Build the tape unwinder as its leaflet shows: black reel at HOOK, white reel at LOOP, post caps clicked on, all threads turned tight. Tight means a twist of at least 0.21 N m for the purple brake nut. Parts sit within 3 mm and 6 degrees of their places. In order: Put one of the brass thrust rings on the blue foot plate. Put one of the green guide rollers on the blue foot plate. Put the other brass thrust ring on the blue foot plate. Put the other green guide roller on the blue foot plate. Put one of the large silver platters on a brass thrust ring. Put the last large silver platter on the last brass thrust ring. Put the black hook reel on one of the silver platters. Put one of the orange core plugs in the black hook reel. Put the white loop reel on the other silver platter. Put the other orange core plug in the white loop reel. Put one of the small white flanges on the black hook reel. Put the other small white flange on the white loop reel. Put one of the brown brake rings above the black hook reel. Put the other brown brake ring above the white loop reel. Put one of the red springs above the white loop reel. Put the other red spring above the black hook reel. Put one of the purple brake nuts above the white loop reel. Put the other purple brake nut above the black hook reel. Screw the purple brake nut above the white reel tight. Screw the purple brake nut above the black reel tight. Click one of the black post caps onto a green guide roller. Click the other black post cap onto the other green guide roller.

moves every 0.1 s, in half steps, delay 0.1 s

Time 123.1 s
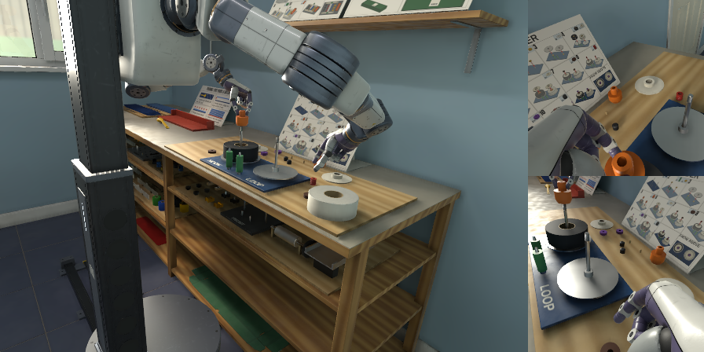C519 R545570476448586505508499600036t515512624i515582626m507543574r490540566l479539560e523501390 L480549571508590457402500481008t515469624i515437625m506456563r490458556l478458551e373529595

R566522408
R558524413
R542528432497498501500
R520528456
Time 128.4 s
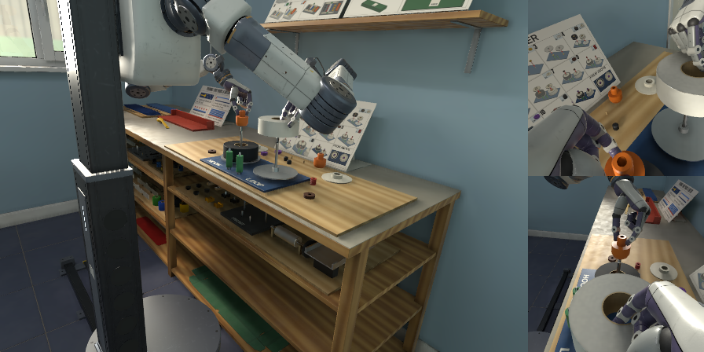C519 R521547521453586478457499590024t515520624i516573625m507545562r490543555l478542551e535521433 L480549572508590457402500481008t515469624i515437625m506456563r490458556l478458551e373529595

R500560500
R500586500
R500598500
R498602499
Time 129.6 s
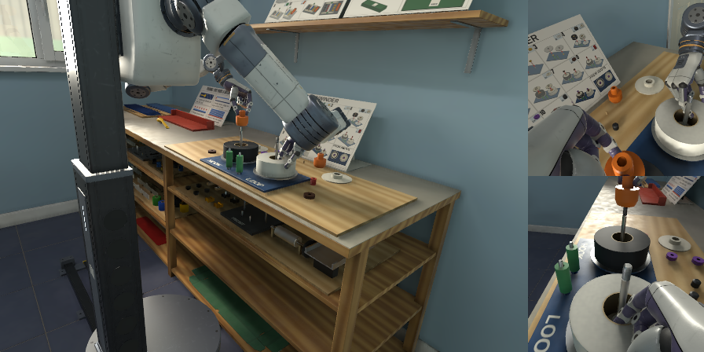C519 R521581521452585479457498590025t516519624i515573625m507545562r490543555l478542551e528532435 L480549571508590457402500481008t515469624i515437625m506456563r490458556l478458551e373529595

R500496500t500495500i501505500
R500486500i500505500m500499505r500498504l500498504 L499500502
R502472501m500498507l500499503 L499502502
R511454513500506500500i500504500m500499508r500498507l501498506 L498502504
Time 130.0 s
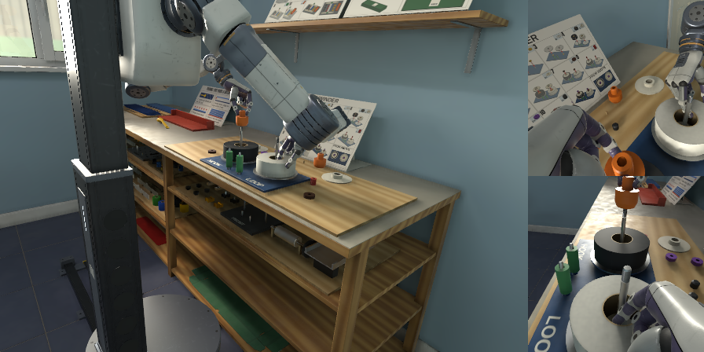C519 R521579521452585479457498590032t515514624i515578625m507544567r490541559l478540554e528531435 L480549572508590457402500481008t515469624i515437625m506456563r490458556l478458551e373529595

R526442527501512498500i500503500m500500506r500500504l500500503 L498502504497500501500
R551454549500522496500i500501500m500500504r500500502l500500503 L498506504
R569478563500530496500t500506500i500495500m500500503r500499504l500499503 L499512502
R577496574500536496500t500505500l501499503 L500516500
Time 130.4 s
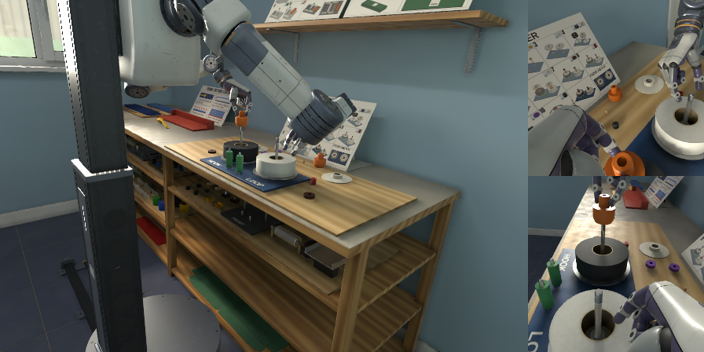C519 R529571529451586485469499595032t516515624i515579625m507543573r490541563l478540558e531528439 L480550572508589456402500481008t515469624i515437625m506456563r490458556l478458551e372529594

R579500574500538496500t500505500i500495500 L500516500
R577500574500538496500t499500500i500498500 L500512500
R574500570501538494500t500505499i500494499m500500499r500500499l500500499e511486548
R575500573501540494500t500503500i500497500m499500500r500501500l500500499
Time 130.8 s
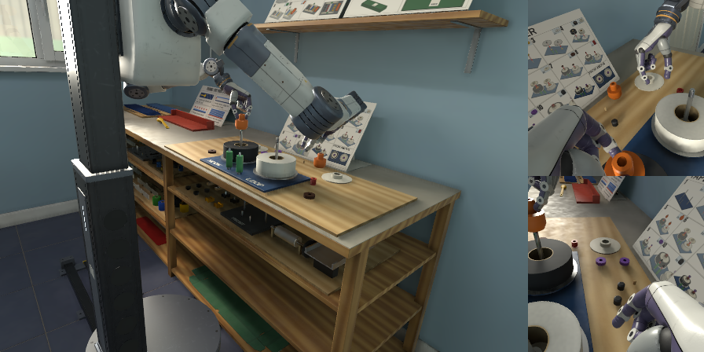C519 R544571544451587498494499600024t515519624i515574625m507544574r490540566l479539560e533527450 L480552572508589455402500481008t515469624i515437625m506456563r490458556l478458551e372530594

R575500573499540493500t500506499i500494499r500500499
R576502575498538495500t500499500i500501500m500500501r500500501l500500501
R576504575499536493500t500499500
R566514572498532495500
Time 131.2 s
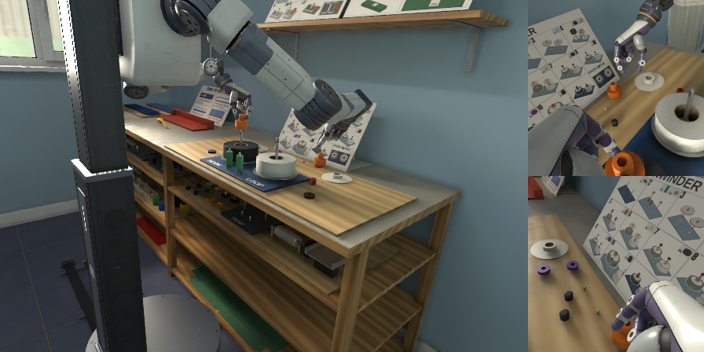C519 R559571559455589509519500598021t515522624i515572625m506543574r490540566l478539560e534523463 L480552572508589456402500481008t515469624i515437625m506456563r490458556l478458551e372529594

R550522564498528495500
R527528543500518496500
R509528522500510496500
R501518507
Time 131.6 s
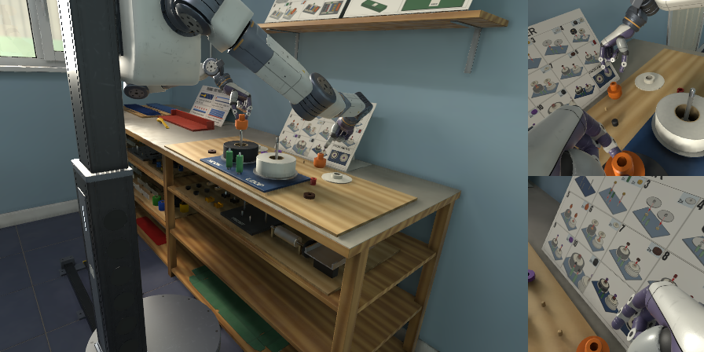C519 R566575568458590514532500595021t515522624i515572625m506544574r490540566l478539560e532521472 L480552572508589456402500481008t515469624i515437625m506456563r490458556l478458551e372529594

hold
hold
hold
R495512502 L500520500t502482494i503517494m500499500r500499500
R489526503 L500542500t501484495i502515495
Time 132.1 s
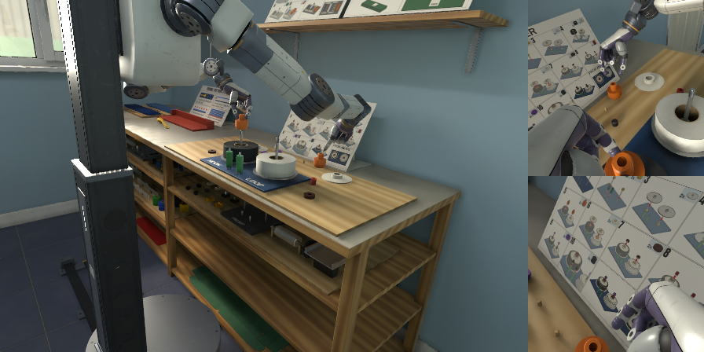C519 R566576569459590514533500594021t515522624i515572625m506544574r490540566l478539560e532522474 L480552572508589456402500481008t515469624i516437625m506455563r490458556l478458551e372530593

R484536505 L500574500t501485496i502514496
R484536505 L500592500t502486496
R484532505499500502500 L498592499i502514496
R488526505 L500574500t502487496
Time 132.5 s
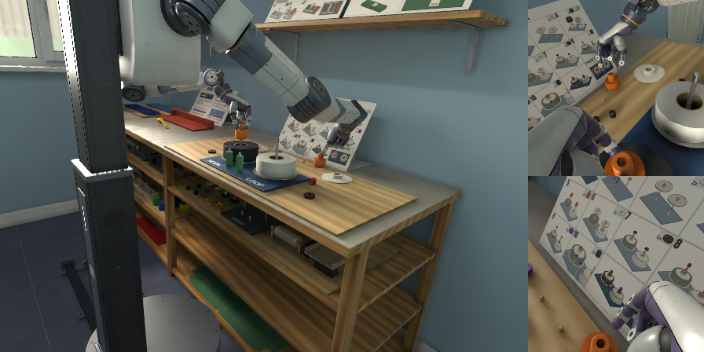C519 R563583570459590514533500594021t515522624i515572625m506544574r490540566l478539560e529524476 L480567572508589455402499481009t515469624i515436625m506455563r490457556l478458551e370534589

R494516503 L500552500i502513496
R495512502t500505500i500496500 L500532500t501490497i502510497
Rt500511500i500490500 Lt500497499i500503499
R497504501i500490500 Lt500501500i500499500
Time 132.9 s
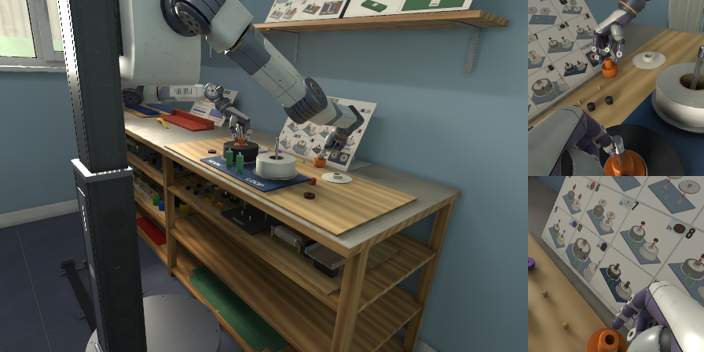C519 R562586570458590514533500594020t515523624i515572625m506544574r490540566l478539560e528525477 L480576572508589455402500482009t515469624i515436625m506455563r490457556l478458551e370535587

Rt499500500i500499500 Lt500503500i500497500
Rt500503499i500496499m500500498r500500498l501500498 L500498500t500505500i500495500
Rt501509497i502491497m500500497r500500497l501500497 L500484500t500506500i500494500m500502503r500502503l500502504
R500498500t501512497i502488497m500500497r500500497 L502470505i500497500m500502507r500502506l500501503
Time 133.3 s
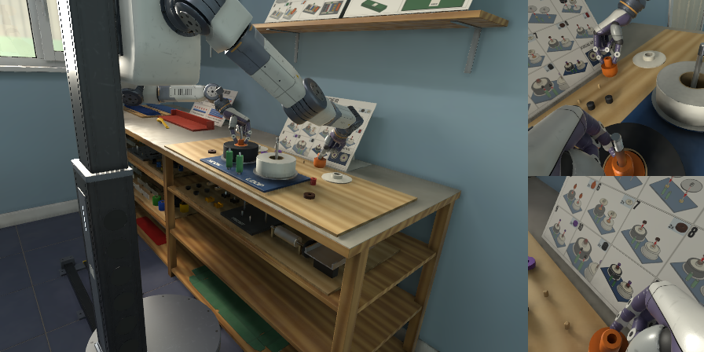C519 R561587570458590514533500594010t515529624i515565625m506544573r490540565l479539559e528525477 L480576572508589455402500481016t515474624i515432625m506455563r490457556l478458551e370535587

R500488500m500500497r500500497l501500497 L505456525i500499500m500502507r500500505l501502506
R500470500t501512497i501489497m500500497r500500497 L510454550m500500506r500500503l501500503
R496440498t501513497i501488497m500500497r500500497l501500498 L519474582m500499505r500500502l500500503
R494414495i501488496m500500497r500500497l500500498e527488453 L524502602t500507500i500493500m500500502r500500502l500500502
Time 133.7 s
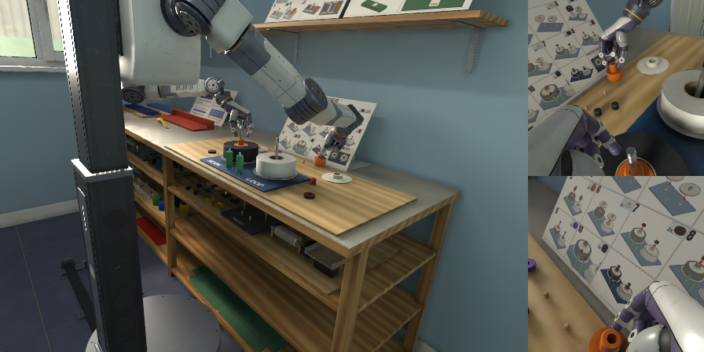C519 R561583570458590514533500594008t515530624i516564625m507544569r490540561l479539555e529524474 L481568579508589456402500481019t515477624i515429625m507457571r490459562l478460556e372532592

R483398485e532486438 L524520614503500499500t500510500i500490500m500500502r500500502
R471390474i502487496m500500497r500501497l500500498e533484432 L525522617503500499500i500492500r500500502
R459390465 L523524616l501500501
R455394461t502513496m500500497l500501498 L524524614r500501501
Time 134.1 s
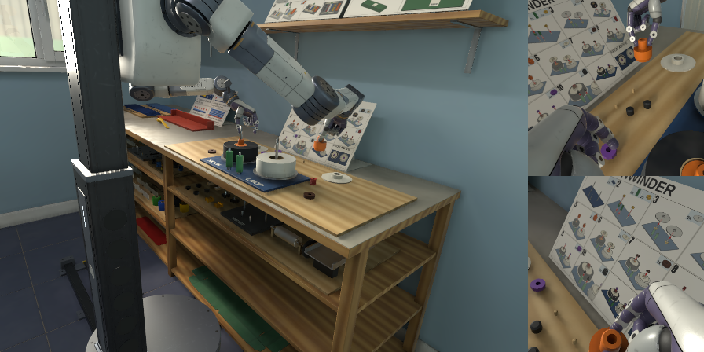C519 R557563567459590514533500594008t515531624i516564625m507544566r491540558l479539553e536522461 L486572601508589456402500482033t515486624i515420625m507457574r490459565l478460558e381531595

R447400455 L525526617r500501501
R442410447m500501498r499501499l500501499 L525526612503500499500l500501501
R432424440 L525532601
R422440433 L522540583
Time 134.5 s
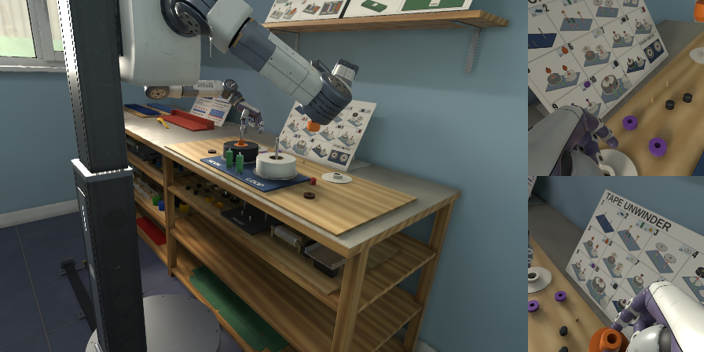C519 R548546559459590514533500594008t515531624i516564625m507544564r490541557l479540552e538520451 L491576620508589456402500482034t515487624i515420625m507457574r490460566l479461559e393529598

R414462426r500501499l500501499 L516542551
R410484422499500502500 L510534521
R408504421 L502522501
R412518423
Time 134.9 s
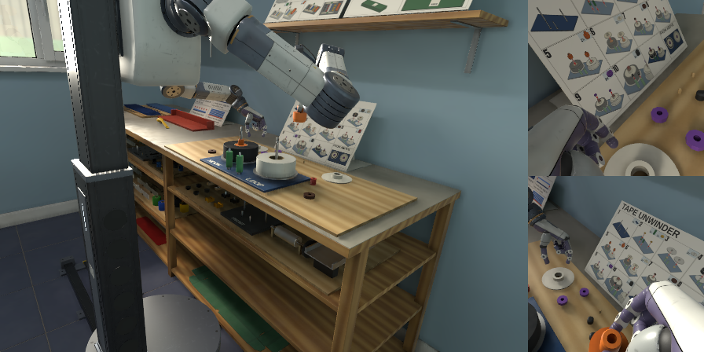C519 R532538545459590514533500594009t515531624i516564625m507545563r490542556l478541551e538519436 L494583632509589456402501482034t515487624i515420625m507457574r490460566l478461560e406527598

R428536435e476500425 L498502499
R444548451e478502439
R469546473
R486536488
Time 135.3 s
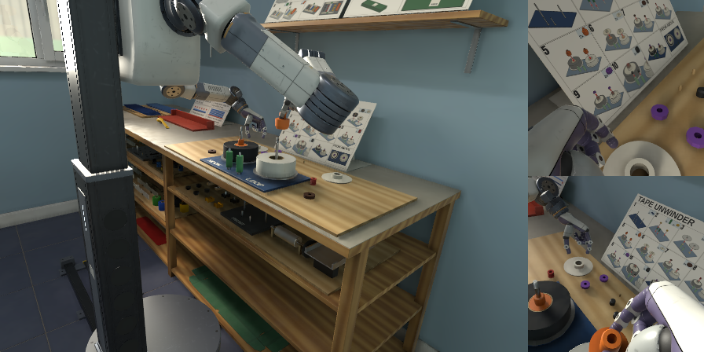C519 R516545531459590514534500594009t515531624i516564625m507545563r490542556l478541551e532520420 L494584632509590457402501482034t515487624i515420625m507457574r490460566l478461560e406528598

R496518498
R498508499500500500500
hold
R500500500
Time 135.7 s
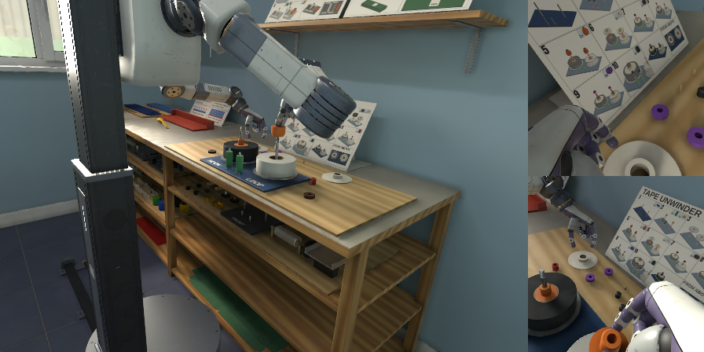C519 R515548530459590514533500594009t515531624i516564625m507545563r490542556l478541551e531521419 L494584632508590457402501482034t515487624i515420625m507457574r490460566l478461560e405528598

hold
hold
R502502501
R503506499499500502500
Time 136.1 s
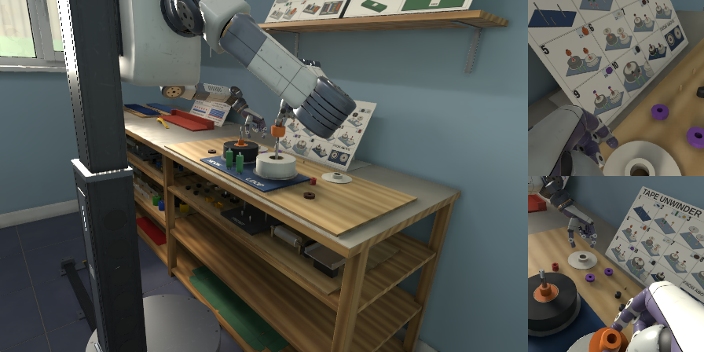C519 R515549531459590514533500594009t515531624i516564625m507545563r490542556l478541551e531521419 L494585632508590457402500482034t515487624i515420625m507457574r490460566l478461560e405528598

R501510498
R500514500
R500516500
R500514500
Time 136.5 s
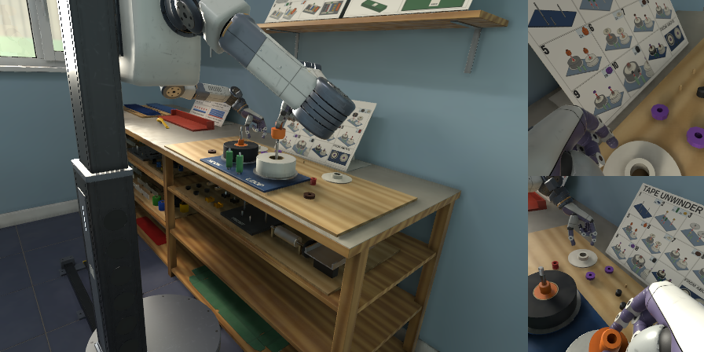C519 R515551530458590514533501594009t515531624i516564625m507545563r490542556l478541551e531521419 L494584632508590457402501482034t515487624i515420625m507457574r490460566l478461560e405528598

hold
hold
hold
R500518500 L501512494
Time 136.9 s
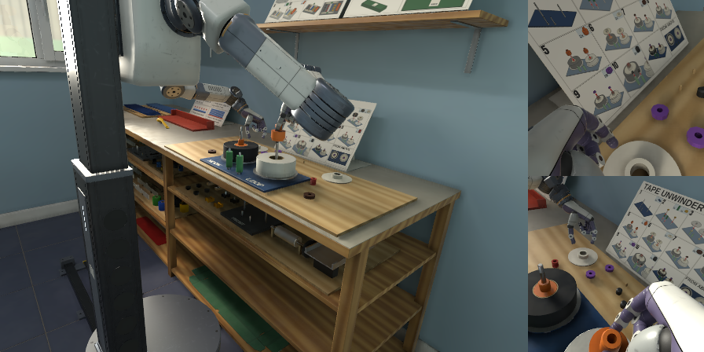C519 R515552530458590514533501594009t515531624i516564625m507545563r490542556l478541551e531522419 L494584632508590457402501482034t515487624i515420625m507457574r490460566l478461560e405528598

R500542500 L502524488
R500574500 L505534482
R500592500t503513496i501488496r500501500l500501500 L505536482
R500590500 L504532484
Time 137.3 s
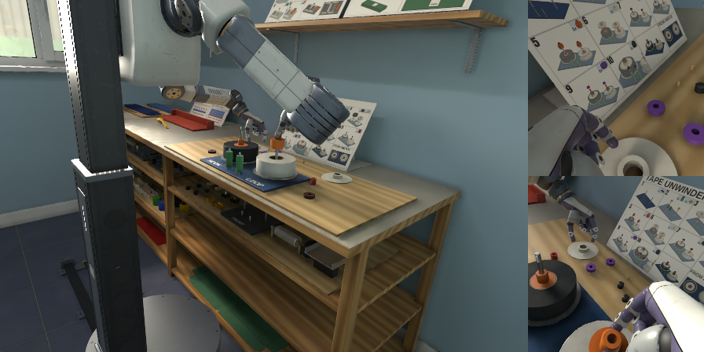C519 R515562530458590514533501594009t515531624i516564625m507545563r490542556l478541551e529524418 L495589629508590457402500482034t515487624i515420625m507457574r490460566l478461560e406529597

R500574500 L502526488
R500550500 L502516492
R500534500t501510498i501491498 L500512496t500494500i500506500
Rt500503499i500497499 L499506497t500498500i500502500
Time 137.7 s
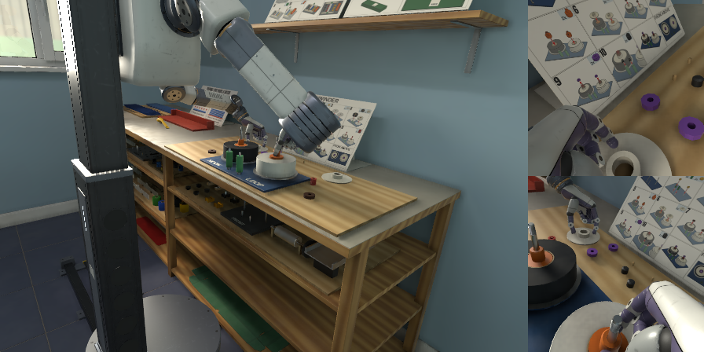C519 R515575530458590514533501594009t516531624i515564625m507545563r490543556l478542551e525528418 L495594627508590457402501482034t515487624i515420625m507457574r490460566l478461560e407531595

Rt500499500i500501500 L499504497t501493500i501506500m500500499r500500499l500500499
R500498500t500497500i500503500 Lt500491500i500505500m499500500r500500501l501500500
R500496500t500496500i500504500 Lr500500501
R500484500 Lt499497500i499504500m500500501
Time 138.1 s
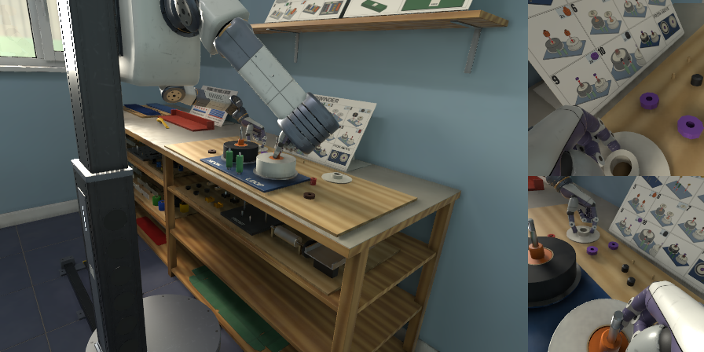C519 R515576530458590514533501594013t516528624i515567625m507545563r490543556l478542551e524529418 L495594627508590457402500482022t516479624i516427625m506457574r490460566l479461559e407531595

R504470500t500496500m500499503r500499502l500498502 L502500501t500502500i500502500
R524456501500502500500i500502500m500499507r500497504l500499503 L502490501t500496499i501505499m500500499r500500499l500500499
R551454502500506500500t499498500m500498507r500498506l500499503 L500474500t500490498i501510498m500500497r500500497l500500497
R582474502500510500500m500500506r500499504l501499505 L496446491t500492499i500506499
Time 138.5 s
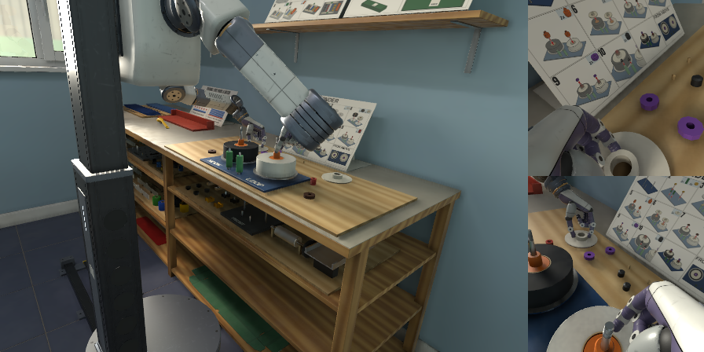C519 R520569531458590515535501594018t516524624i515570625m507543569r490540560l478541553e527526418 L495592627508590457402500482020t515478624i516429625m506457573r490460565l479461559e406531595

R605502502500512500500t499493500i500506500m499500505l501499503 L494422477t500494499m500500497r500500497l501500497
R616520502501514498500t500490500i500510500m500500502r500500502l500500503 L490408459m500500497r500500497l501499497e434486518
R616524502501514498500t500491500m500500502r500500502l500500502 L485404443t501493499i501507499m500500497r500500497
R616524502501514498500r500500502 L481408432t501492499i501509499m500500497r500500497l500500498
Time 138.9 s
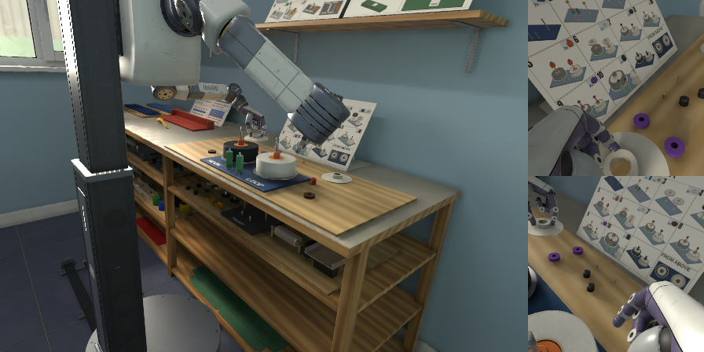C519 R541571531460590519543500590031t515515624i515579625m506543573r490540563l478540558e530524420 L493576620508590458402501482019t515477624i515429625m506457569r490460561l479460555e394529598

R616524502500516500500r500500502 L480412422t501490498i501510498m500500497r500499497l500500498
R616526502501516498500r500500502l501500501 L479422415t501489498i501511498m500500497l500500498
R614528502501514498500 L476432407t502487497i502512497m500500497r500499498l500499498
R604534504501512498500l500499501 L473444400i502513497m500499498r500499498
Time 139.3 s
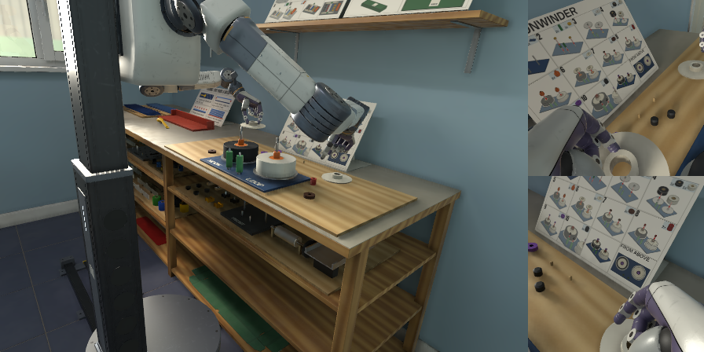C519 R562575532462590522551500586033t515513624i515580625m506543574r490540565l479540559e531524426 L490562606509590458402501481019t515477624i515429625m506457565r490459558l479460553e385527599

R586538508501512498500l500499501 L473452396t502485497i502515497m500499498l500499499
R552540509 L471460390t501485497m500499499r499499499l500499499
R520534508 L472470393m500499499r499499499
R503520506498502499500 L475490404
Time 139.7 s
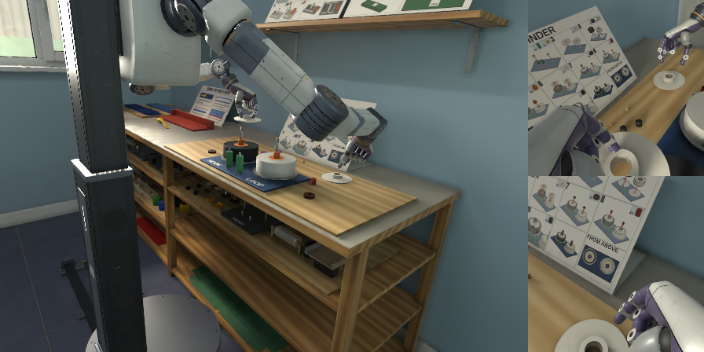C519 R576583533463590525556500583034t515513624i515580625m506543574r490540566l479539560e532527437 L483552582509590457402501481019t515476624i515430626m506455563r490458556l478459551e374526597

R499508502 L479512424
L486526452
L495526479t501490498i501510497r500499499l500499500
L500516496t501494499i501507498r500499500
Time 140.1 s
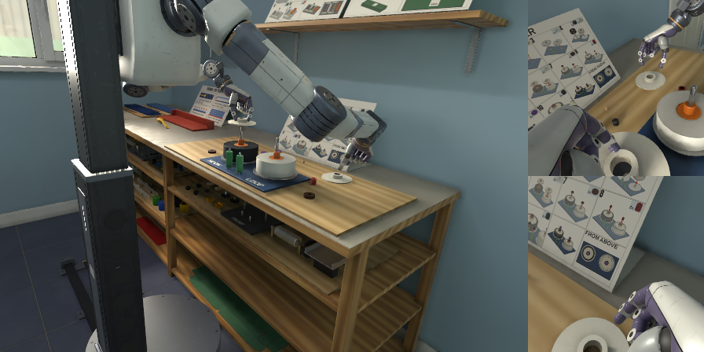C519 R576584534464590525557500582034t515513624i515580625m506543574r490540566l479539560e532527437 L480555572509590457402501481019t515476624i515430626m506455563r490458556l478459551e372528595

L500508500499500502500m500500501r500500501l500500501
Ll501501501
Li500507499m500501502l501501501
hold
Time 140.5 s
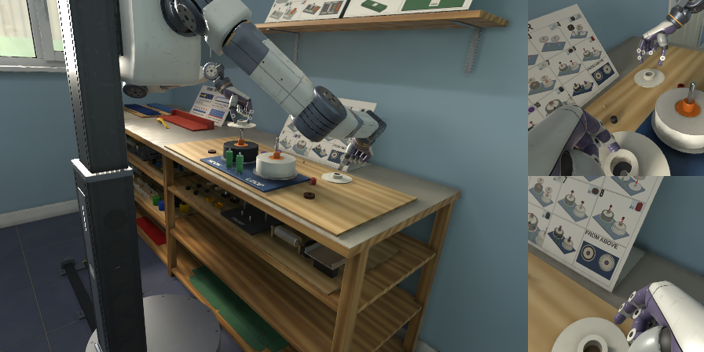C519 R576584534464590525557500582034t515513624i515580625m506543574r490540566l479539560e532527437 L480556572508590457402500481020t516477624i516429625m506455564r490458557l478459552e371529594

R497506501 L500500500
R491518504 L500500500503500499500
R487530507 L499508497
R484536510 L499520497
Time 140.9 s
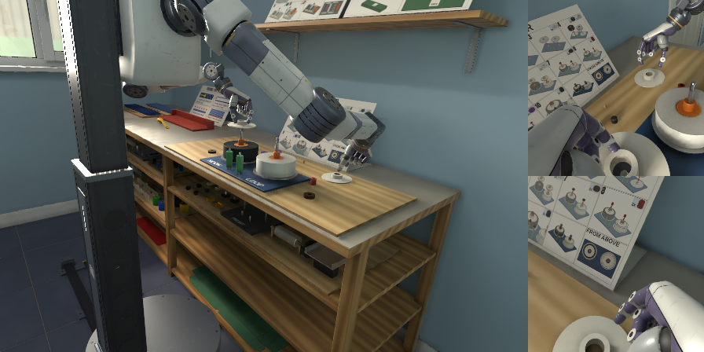C519 R575586534464590525557500582034t515513624i515580625m506543574r490540566l479539560e532527438 L480556572508590458402500481020t516477624i515429625m506456565r490458557l478459552e371529594

R486534509 L500538500
R487530507 L500554500
R490522506 L500562500
R493514505 L500554500
